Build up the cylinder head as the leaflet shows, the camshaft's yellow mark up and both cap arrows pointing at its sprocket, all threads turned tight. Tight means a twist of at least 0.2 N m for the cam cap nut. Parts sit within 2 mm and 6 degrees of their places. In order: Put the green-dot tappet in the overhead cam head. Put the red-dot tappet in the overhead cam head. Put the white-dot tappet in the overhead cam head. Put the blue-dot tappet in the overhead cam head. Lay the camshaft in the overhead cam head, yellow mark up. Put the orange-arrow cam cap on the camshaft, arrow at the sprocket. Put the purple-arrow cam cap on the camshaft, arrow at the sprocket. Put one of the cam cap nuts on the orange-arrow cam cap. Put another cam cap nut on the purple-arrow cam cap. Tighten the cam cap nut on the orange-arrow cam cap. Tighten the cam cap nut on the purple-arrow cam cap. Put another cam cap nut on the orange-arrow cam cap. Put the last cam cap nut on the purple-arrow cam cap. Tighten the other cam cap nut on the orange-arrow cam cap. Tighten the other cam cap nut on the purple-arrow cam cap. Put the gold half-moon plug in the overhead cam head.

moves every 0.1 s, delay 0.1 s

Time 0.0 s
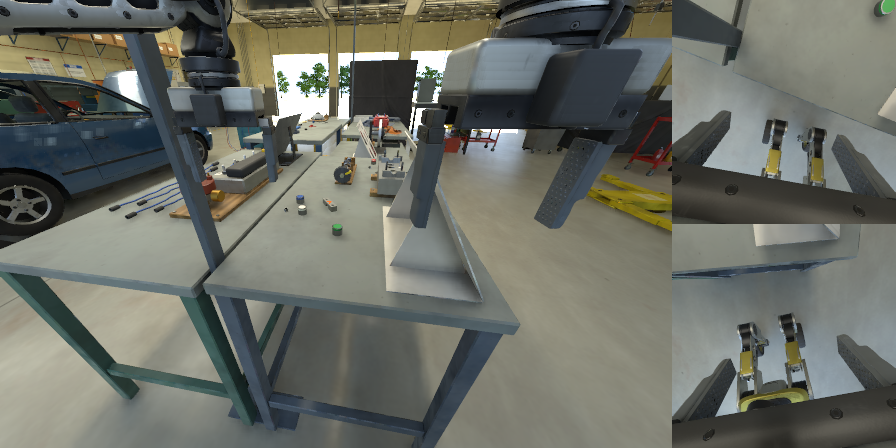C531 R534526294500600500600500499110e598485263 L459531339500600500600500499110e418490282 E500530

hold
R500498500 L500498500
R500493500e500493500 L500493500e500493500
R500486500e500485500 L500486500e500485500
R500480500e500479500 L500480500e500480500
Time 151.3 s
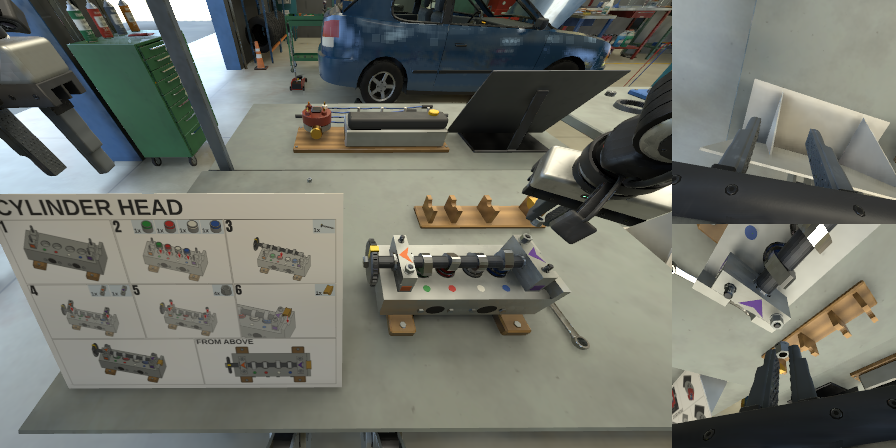C547 R579563313525589538416500555012e626521254 L418541312499600501600501509050e377514260 E500547

R437485501501493501500e465472550
R437484496501492500500
R437482491501492500500
R440484489500492500500
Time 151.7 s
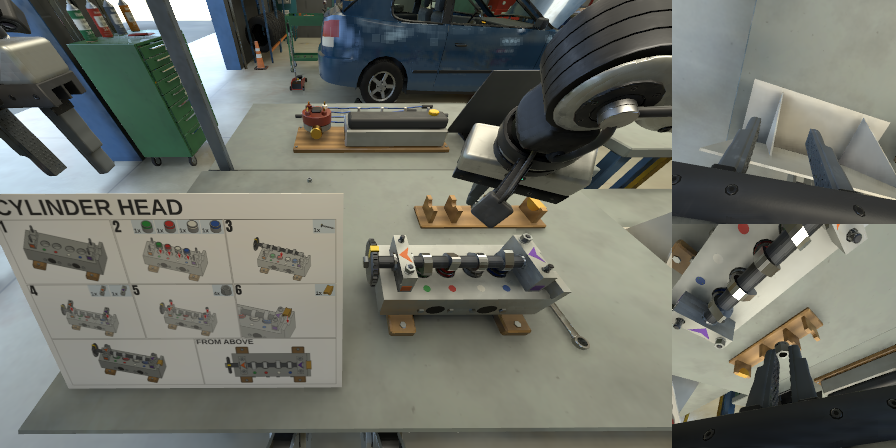C547 R549556314520589541410500544012e606506281 L418541312499600501600501509050e377514260 E500547

R449494491500493500500
R461506494501494500500e465490521
R478521497
R492530499
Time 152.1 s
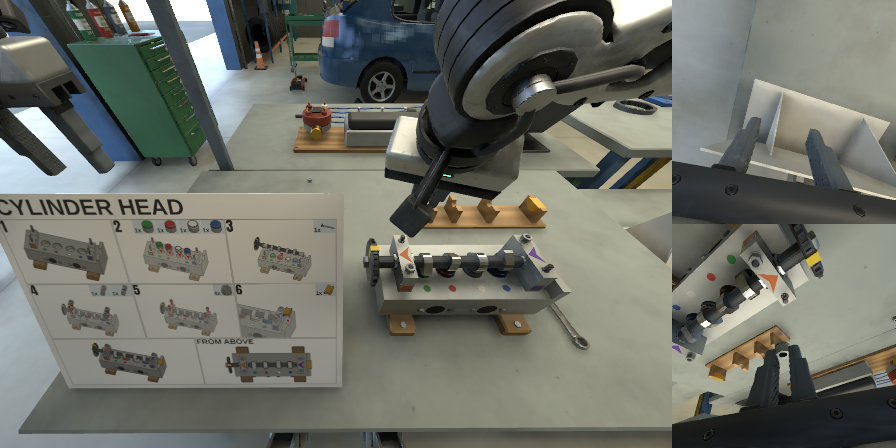C547 R531554311517588544407501536012e593501289 L418541312499600501600500509050e377514260 E500547

R500533500
R501527500
R500516500
hold
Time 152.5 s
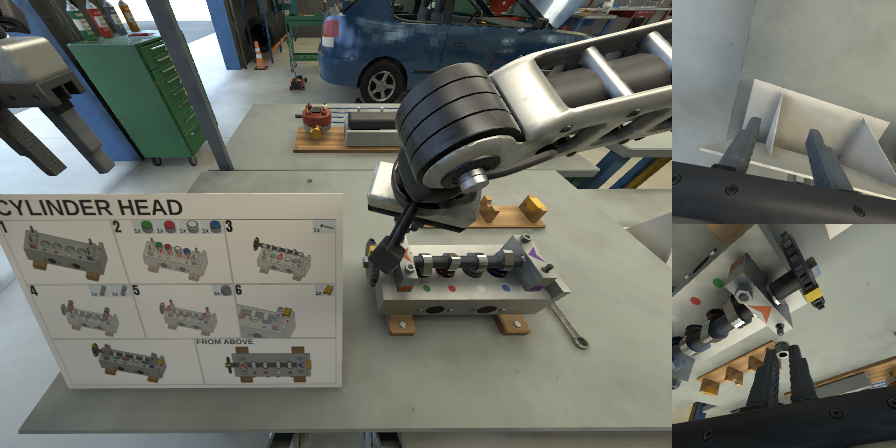C547 R529566311517588544406500535012e591507293 L418541312499600501600500508050e377514260 E500547

hold
hold
hold
R500503500
R500505500
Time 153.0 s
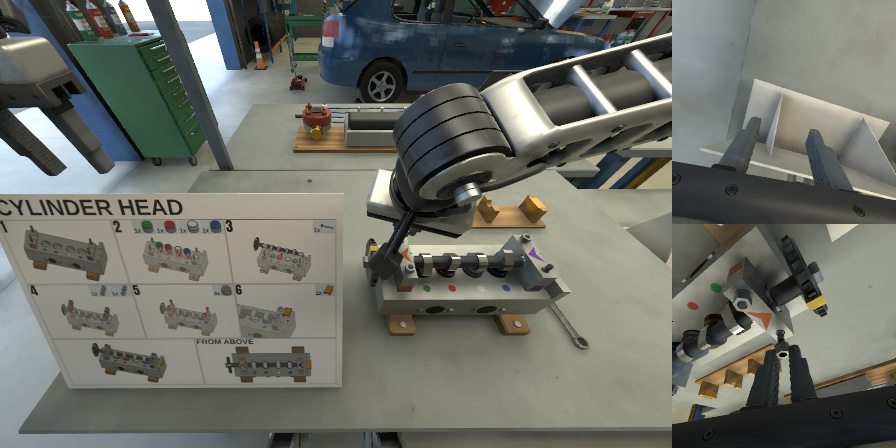C547 R529568311517588544406500535012e591508294 L418541312500600501600500509050e377515260 E500547

R500506500
R500505500
R501506500
R500505500
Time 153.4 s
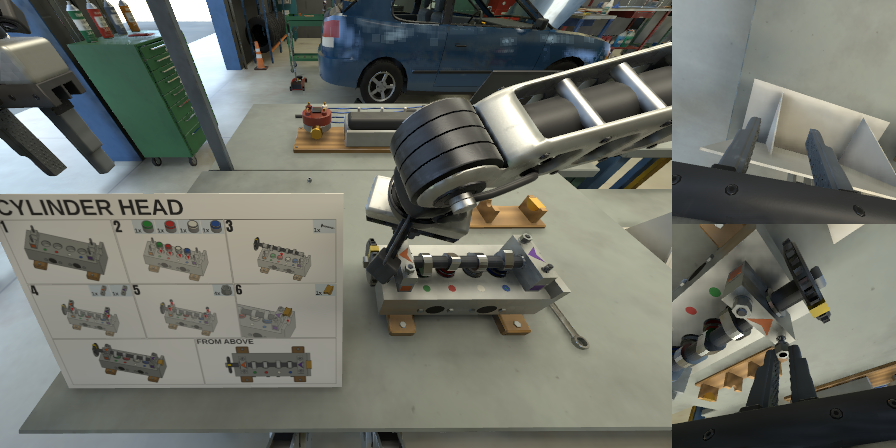C547 R529571311516588544406500535012e590509294 L418541312500600501600500509050e377515260 E500547

R500503500
hold
hold
R501501501500499500510
hold
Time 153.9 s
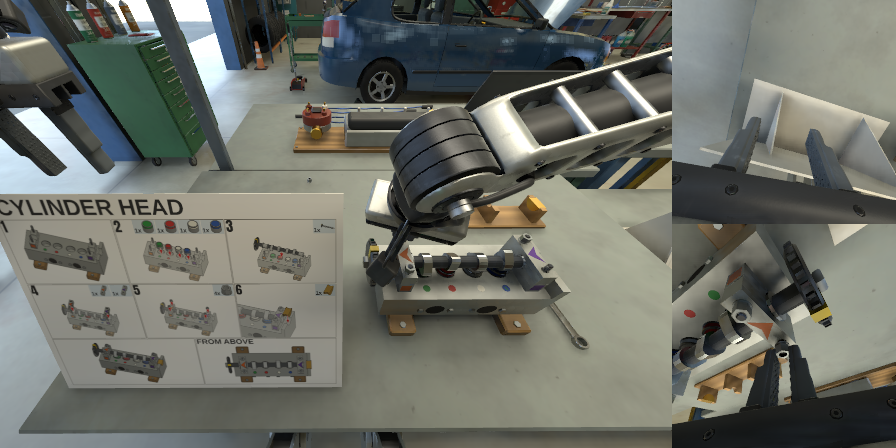C547 R529571311516588544406500535012e590509295 L418541312500600501600500509050e377515260 E500547

R500501500500500500500
hold
hold
hold
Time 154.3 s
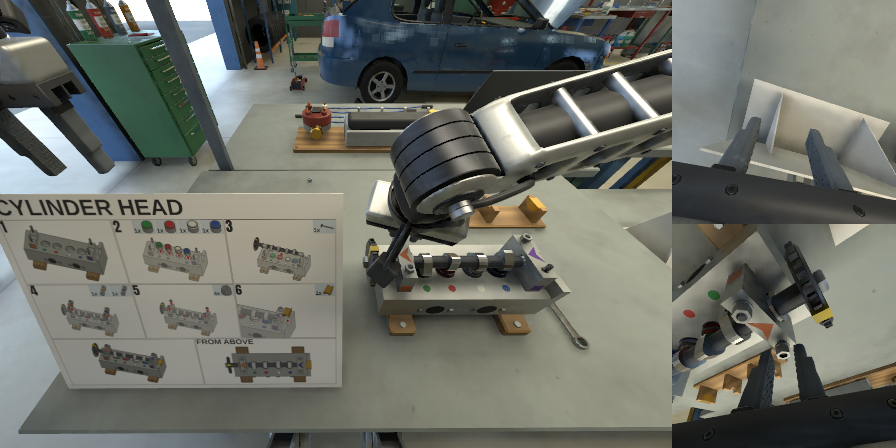C547 R529571311516588544406500535022e590510294 L418541312500600501600500509050e377515260 E500547

R500489500
R500475501
R500459501e504477489
R498451505500498500508e504475487
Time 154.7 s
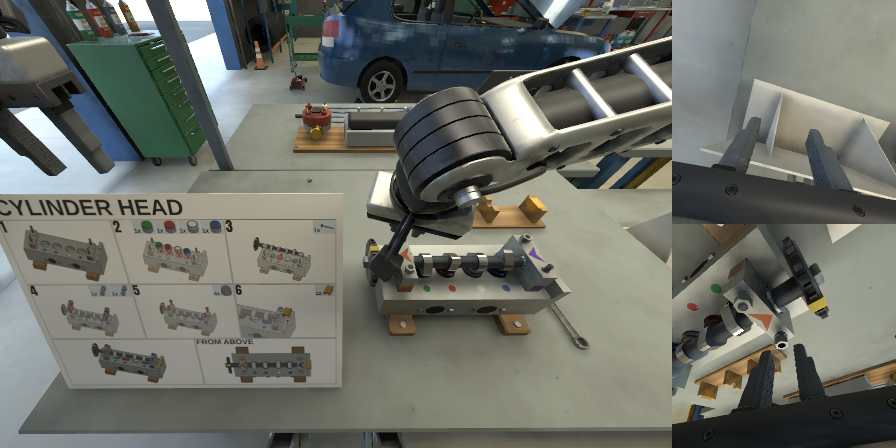C547 R529564311516588544406500535022e591504292 L418541312500600501600500509050e377515260 E500547

R487462521501491502500e502487493
R477481539503485505500e498503502
R472503549505482505500e497515509
R471519551506481505500e496522512
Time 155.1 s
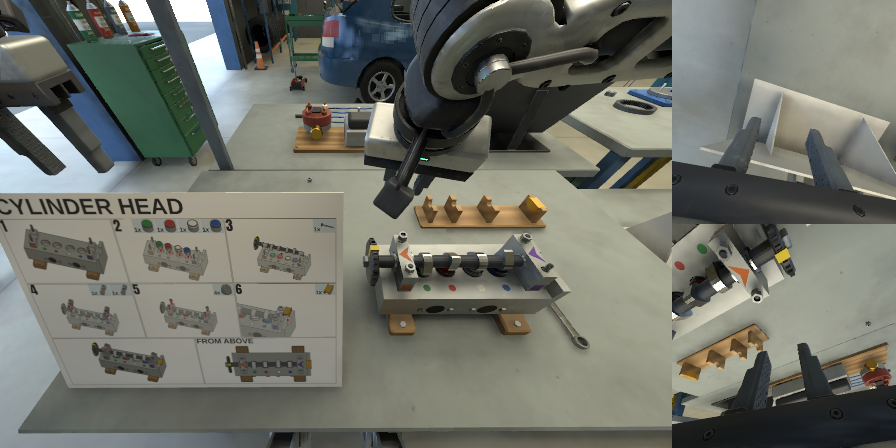C547 R522551322505587548402495520030e591504292 L418541312500600501600500508050e377514260 E500547

R471528550507480505500e495526512
R472530549508481505500e493527512
R472531548509482504500e491527512
R471530548510482504500e490527511
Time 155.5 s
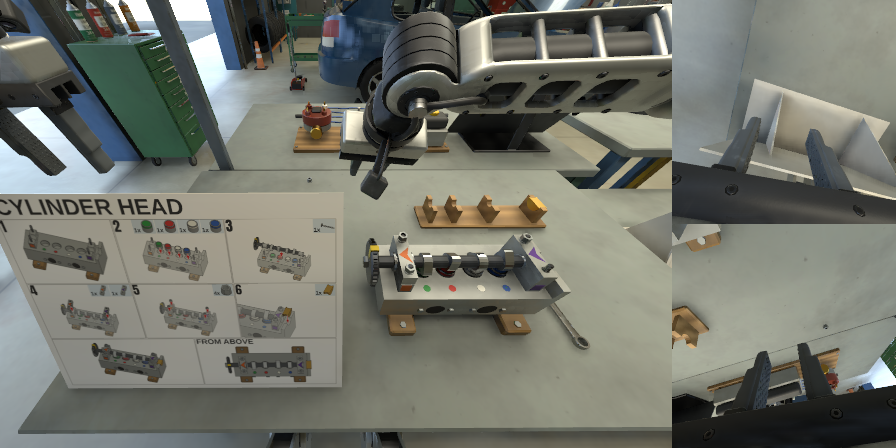C547 R512561341488583554401489496030e589511296 L418541312499600501600500509050e377514260 E500547

R472530548511482504500e486528511
R472531548511483504500e485529510
R472531547512483503500e481530510
R472530547513484503500e477528510
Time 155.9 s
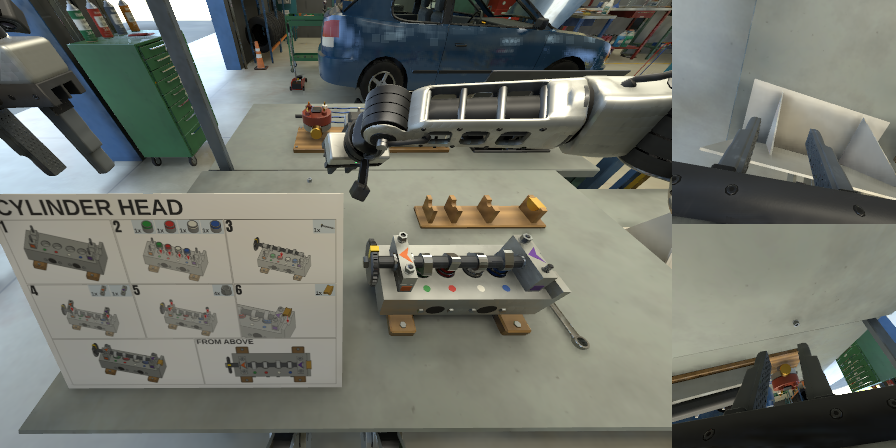C547 R499575364467573561407486466030e581526302 L418541312499600501600500509050e377514260 E500547

R472530547514485503500e472528508
R473530546515485503500e467528507
R476526540514487502500
R479524534512489502500
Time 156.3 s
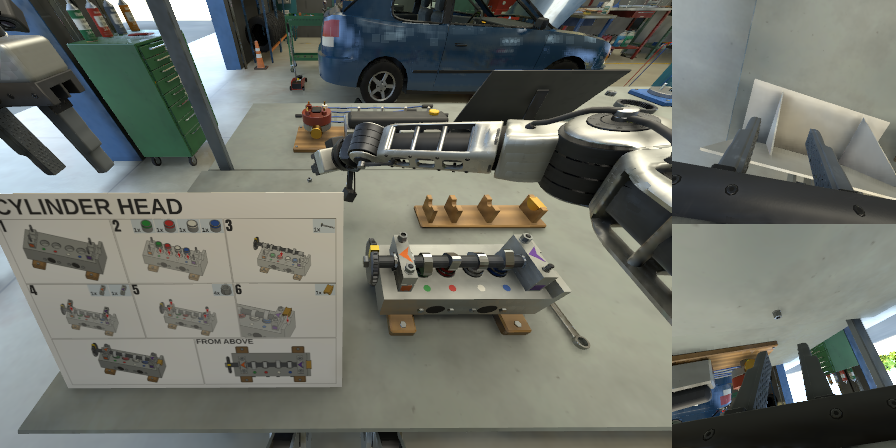C548 R489585381453560564416491447030e571534304 L418541312499600501600500508050e377514260 E500547

R482519528510492502500e463518501
R487512521508495501500e471519499
R491509516506496500500
R494507511504497501500
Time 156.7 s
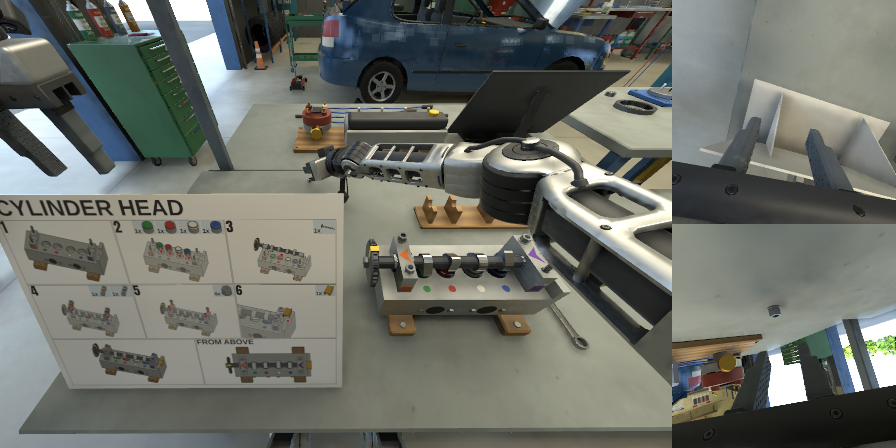C547 R481593394444549566423499436030e554544305 L418541312499600501600500509050e377515260 E500547

hold
hold
R500500500
hold
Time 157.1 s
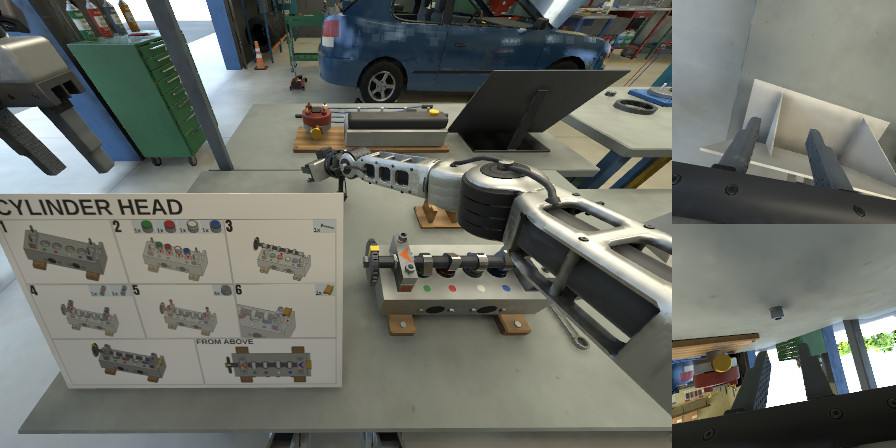C547 R480594396442547566425499434030e552547304 L418541312500600501600500509050e377514260 E500547

hold
Re499495501
hold
Re497489502
hold
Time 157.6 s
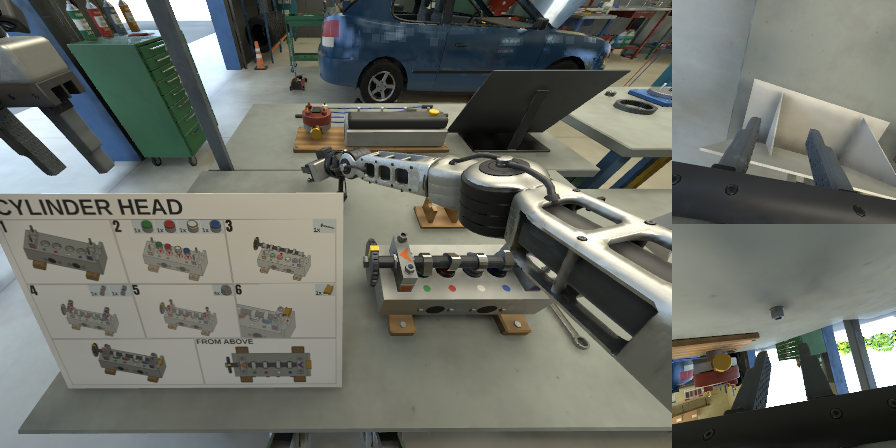C547 R480594397442547566425500434030e552546304 L418541312500600501600500509050e377514260 E500547

Re496490502
hold
hold
hold
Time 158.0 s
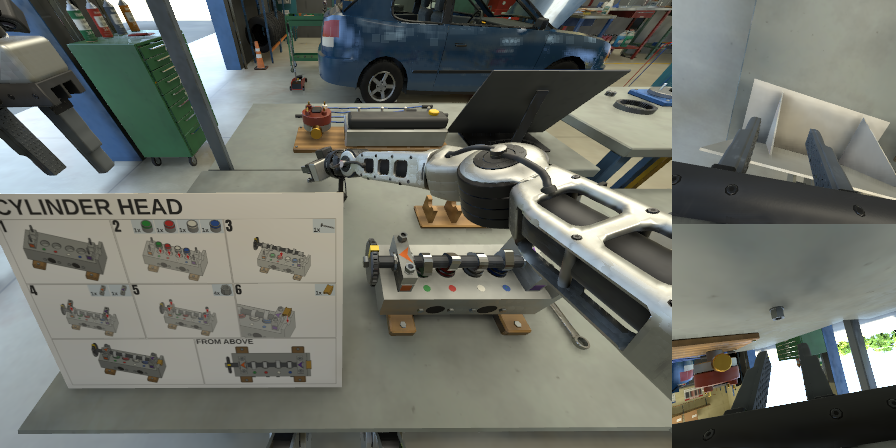C547 R480594396442547566425500434030e551542305 L418541312500600501600500509050e377514260 E500547

Re497493500
hold
hold
hold
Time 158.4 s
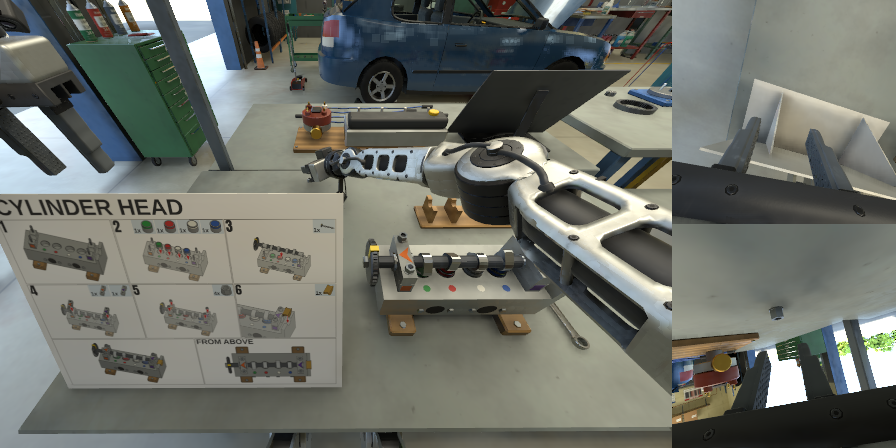C547 R480594396442547566425500434030e550541305 L418541312500600501600500508050e377514260 E500547

hold
R499508500
R498515500
R499518499
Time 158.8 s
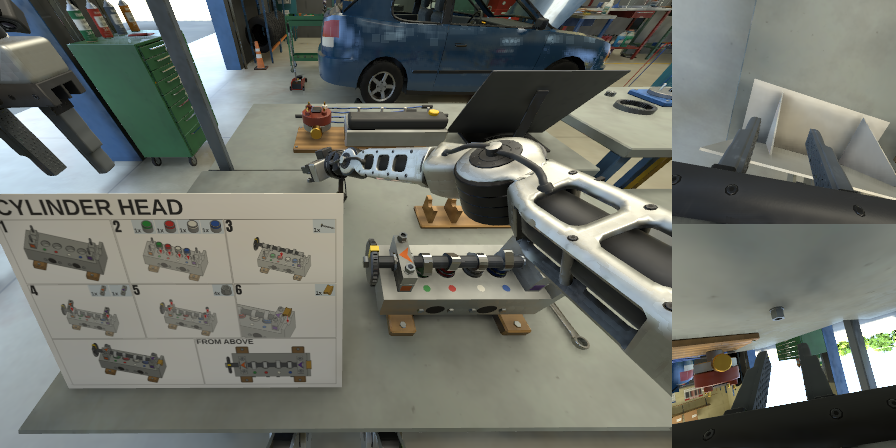C547 R480596396442547566425499434030e549544304 L418541312500600501600500508050e377515260 E500547

R500514500
R500513500
R500512500
R500507500
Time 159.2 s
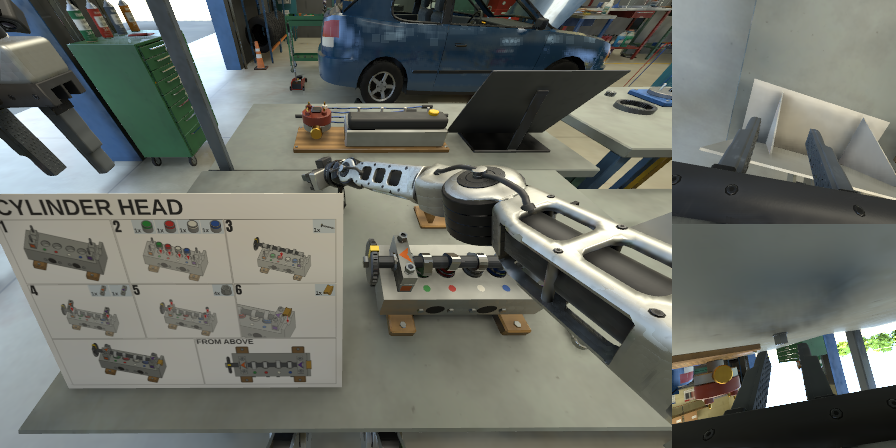C547 R479602396442547566425499434030e546551302 L418541312500600501600500509050e377514260 E500547

hold
R500500500
R500501500501500499470
hold
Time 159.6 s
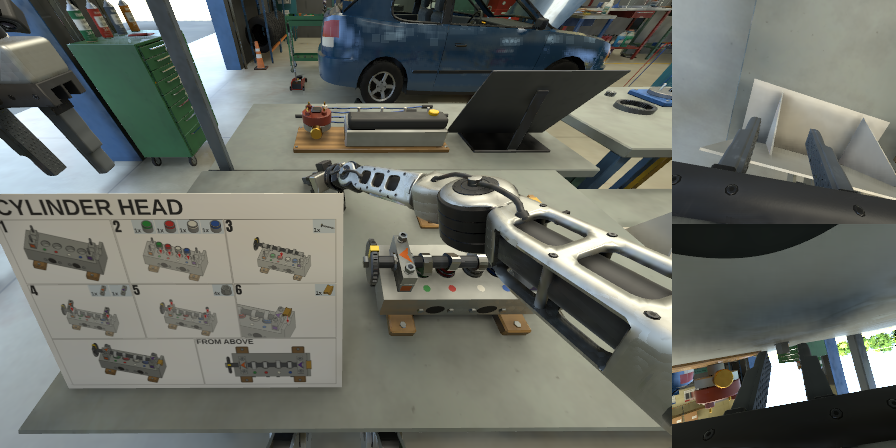C547 R480604396442547566425500434030e546551302 L418541312500600501600500509050e377514260 E500547

R500500500500500500500
hold
R500498500
R500491500
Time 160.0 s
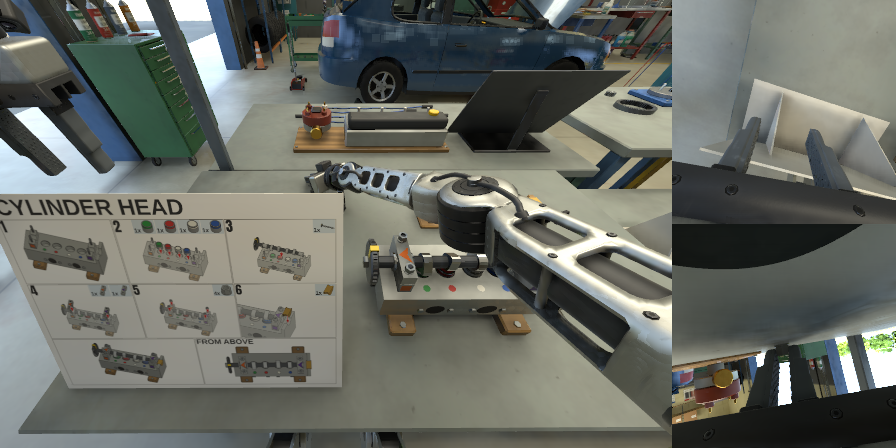C547 R479604396442547566425500434012e546551302 L418541312500600501600500509050e377514260 E500547

R500483501
R500479500
R500481500
R501488500
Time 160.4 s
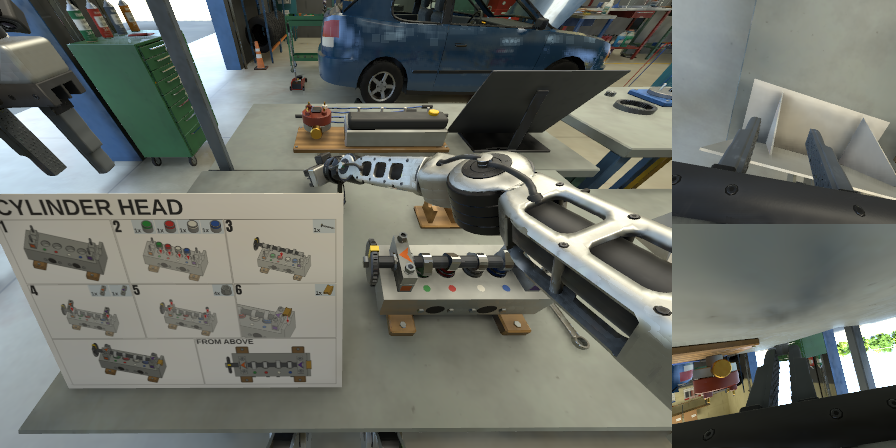C547 R479597396442547567425500434012e548545304 L418541312500600501600500509050e377514260 E500547

hold
hold
hold
R507497493500498499500 L507497500500493500476
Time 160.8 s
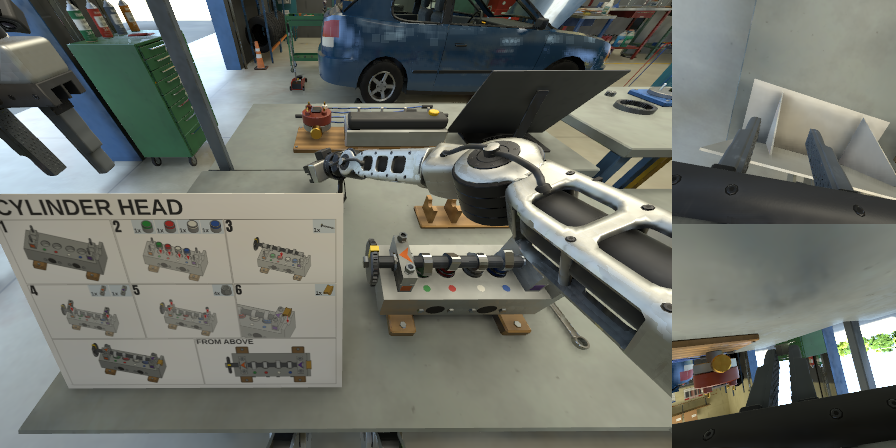C547 R480595396442547567425500434012e549541305 L418541312500600501600500509050e377515260 E500547

R516494483499496499500 L515494500500485500500
R530489472498494498500 L527490499500475500500
R538487462498491497500 L536489499500466499500e512484516
R543484457498489497500 L542493499500460499500e516481519
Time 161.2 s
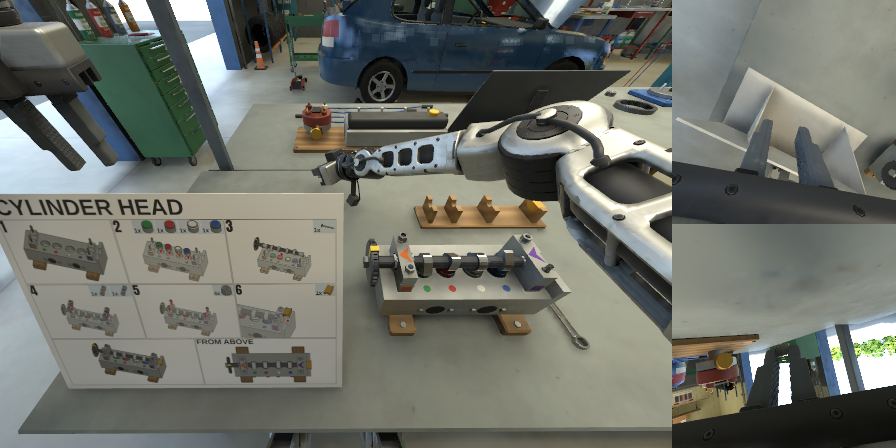C547 R491591385439550561430501428012e567528305 L428538312500600501591500542026e380510265 E500547

R543484455497489498500 L545497499500456500500e519479520
R543483455498489498500 L547500499500454500500
R543483455498488498500e566504468 L547500499500453499500
R544483455498488498500e565514461 L547500499500453499500
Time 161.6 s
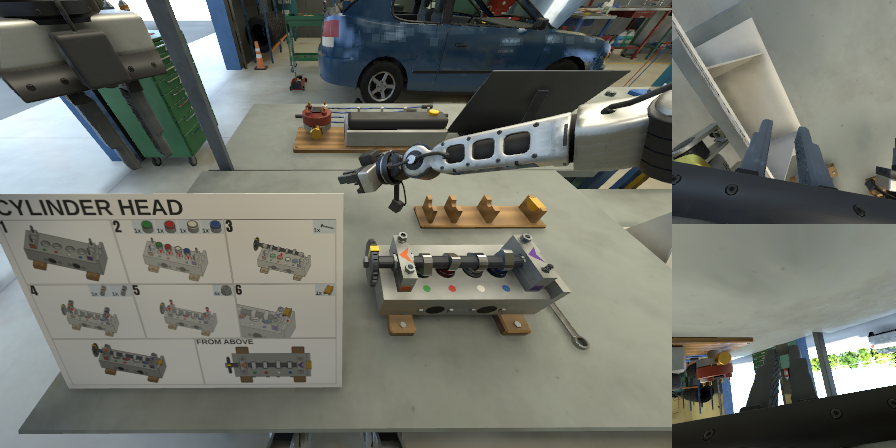C547 R507585369432553551440501420012e587521299 L445537312499600500554500584026e387503272 E500547

R545484456499488499500e557514457 L547500499500454500500
R544483456499488500500e550514454 L547500499500454500500
R544483455499488500500e543512451 L546500499500454499500
R545483455500488500500 L546500498501453499500
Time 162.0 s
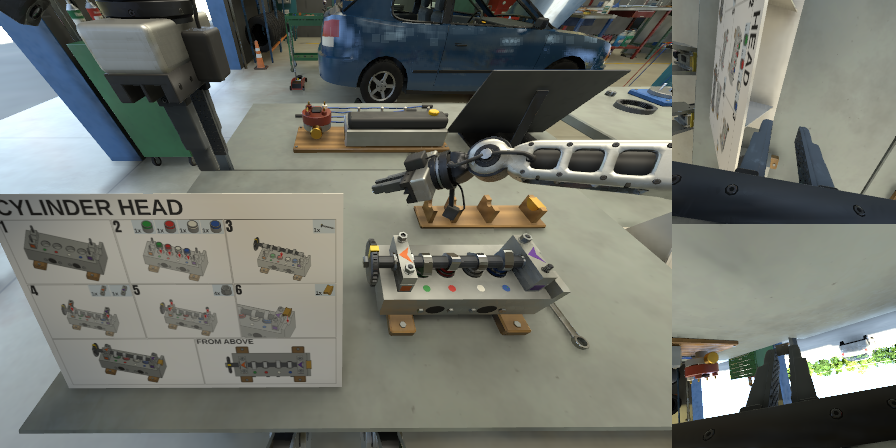C548 R525578350426555538454500411012e611527281 L465537311499600500489500599026e399495280 E500547

R544485455500488500500 L546500499500453499500e538479509
R545485456500488501500 L547499499500454500500e541476507
R546487455499488501500 L547500499500454500500e543479506
R546488454499488502500 L547502499501454500500e543482503
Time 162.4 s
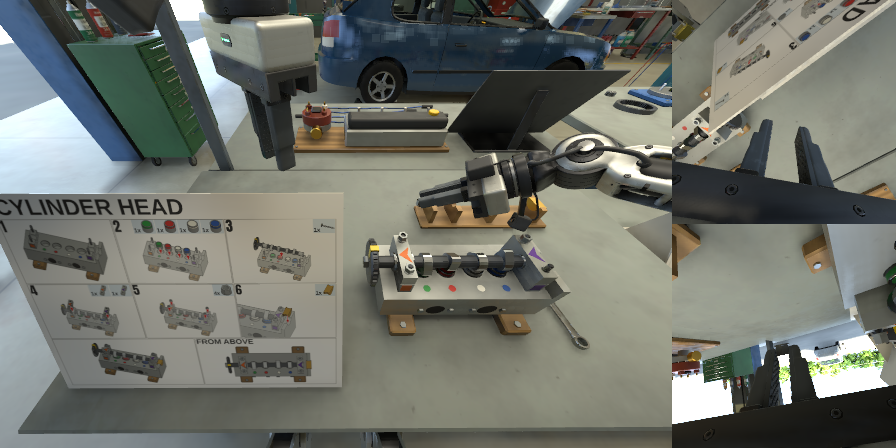C547 R547571328420554524471499404012e627529254 L488537310499600499423500564026e421483285 E500547

R546488454500488502500 L546505499501454499500e544485501
R546489454501488503500 L546511499501454499500e546489501
R546490455501488503500 L547520499500454499500e547493501
R546492456500488504500 L546531499500455500500
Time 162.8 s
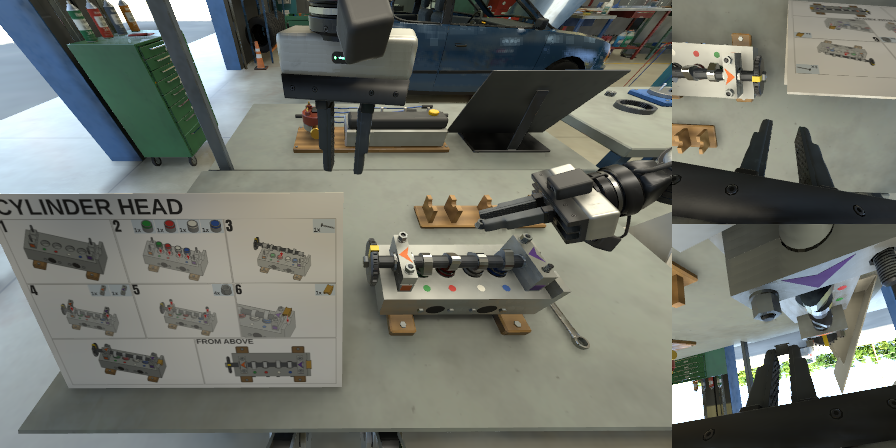C547 R563567311415551513485500401012e630530238 L505540310500600500400500510026e435478286 E500547

R544494458500489504500 L544540499500457500500
R533501468500492503500 L539544499500461499500
R520507480500495502500 L533543500500467499500
R509506491 L522535500500477500500
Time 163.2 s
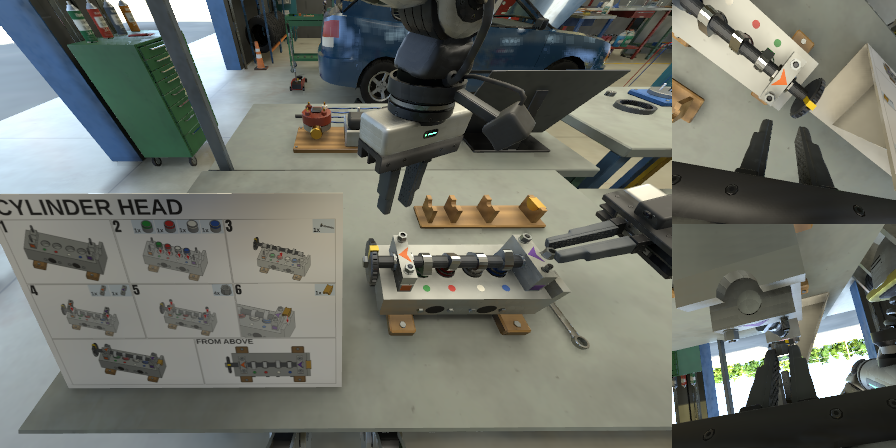C547 R579566295412547501498500400012e629531223 L525559309500600499415500447026e460481287 E500547

L513526500501487500500
L506514500501494499500
R500500500
hold
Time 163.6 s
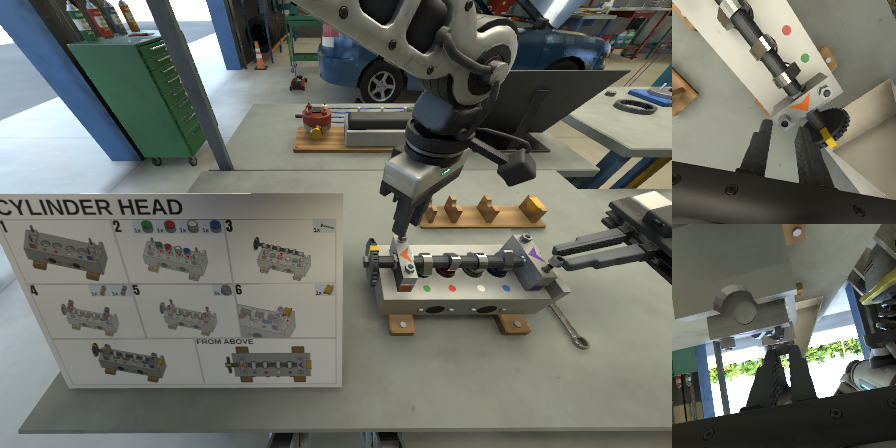C547 R580567295412547501499500400012e629531223 L528566309500600500423500436026e465484287 E500547

hold
R501503500 L500506499
R500506500 L499513499
R500506500 L499515499
R500505500 L500512500500499500500
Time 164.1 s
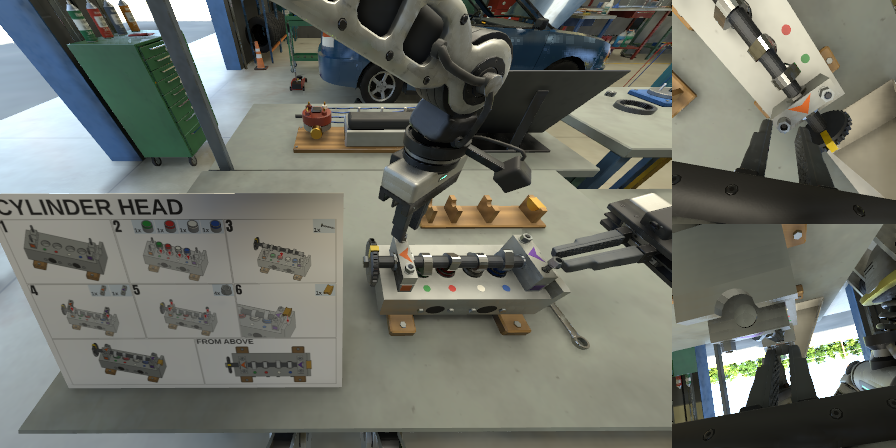C547 R580568295412547501499500400012e629531223 L528569309500600500423500437026e465485288 E500547

R500505500 L500507500e500505504
R500505500
hold
L500500500
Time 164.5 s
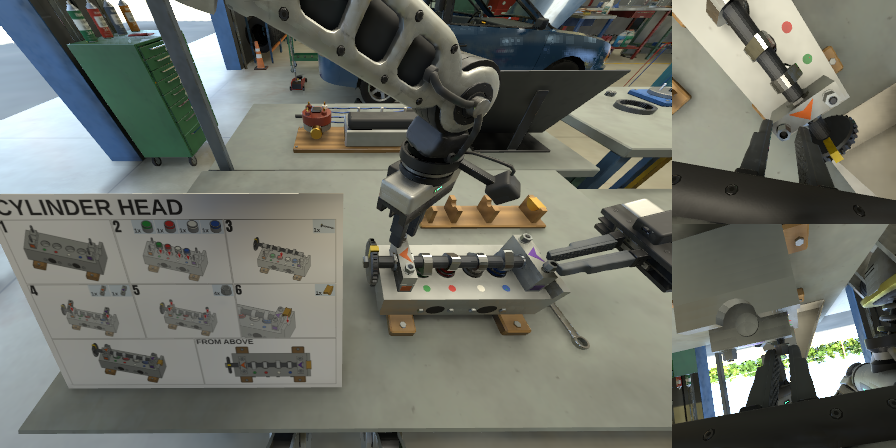C547 R580570295412547501499500400012e630531223 L528572309500600500423500436026e466487289 E500547

L500500500500500500474
hold
hold
hold
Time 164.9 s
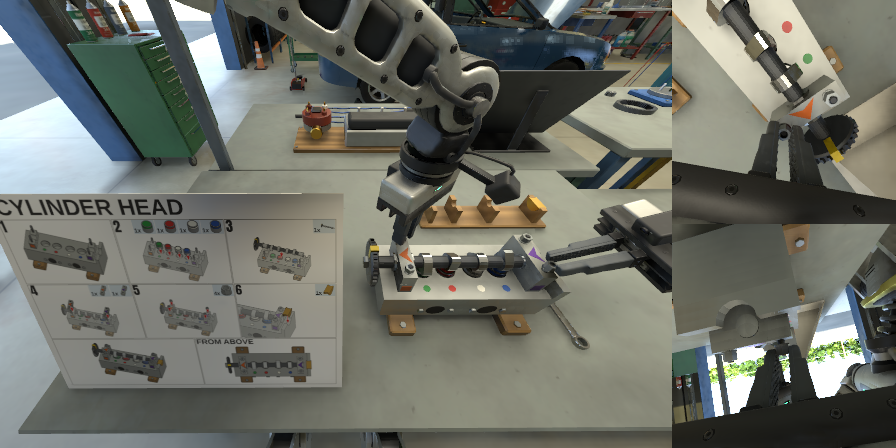C547 R580570295412547501499500400012e630531223 L528572309500600500423500436012e466487289 E500547

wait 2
R501500500501499499510
hold
R500500500500500500500
hold
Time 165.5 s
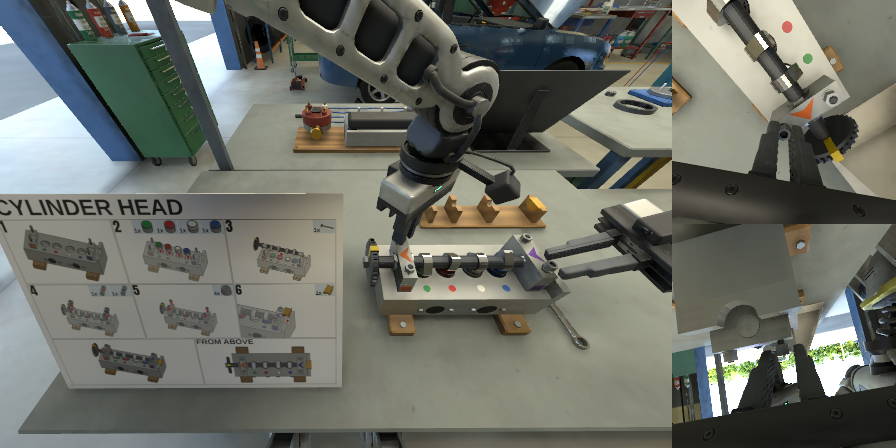C547 R581570295412547500500500400022e629531223 L528572309500600500423500436012e466487289 E500547

hold
R500500500
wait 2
R499501500500500492500
R499502500500500484500
R498503500500500478500
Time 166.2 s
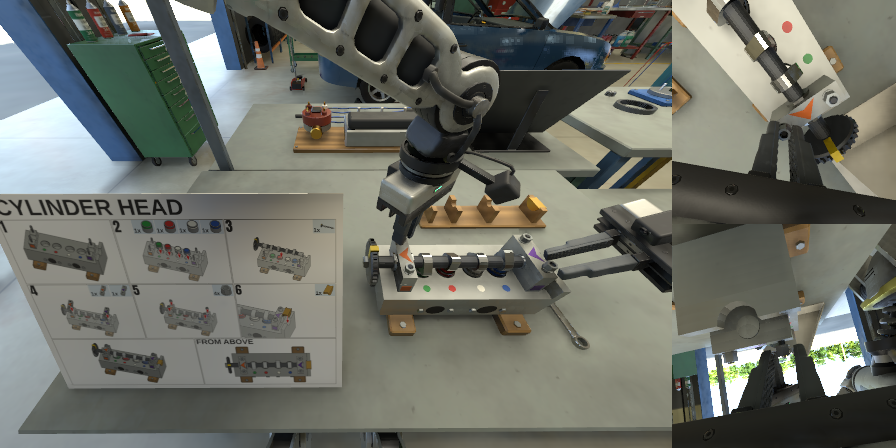C547 R580571295416554500500500400022e629530223 L528572309500600500423500436012e466487289 E500547

R499503500500500475500
R499502500500500473500
R500502500500500473500
R500502500500500473500
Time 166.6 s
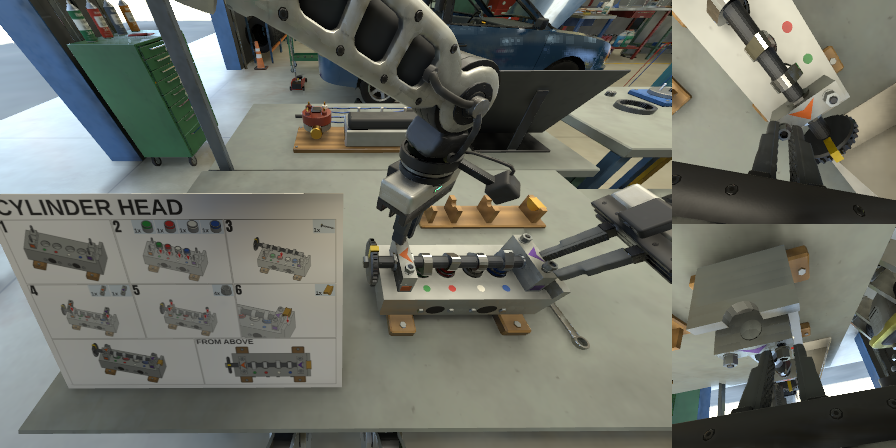C547 R580572295437578500500500400022e630530224 L528572309500600500423500436012e466487289 E500547

R501501500500500473500
R501500500500500472500
R501500500500500473500
R501499500500500477500
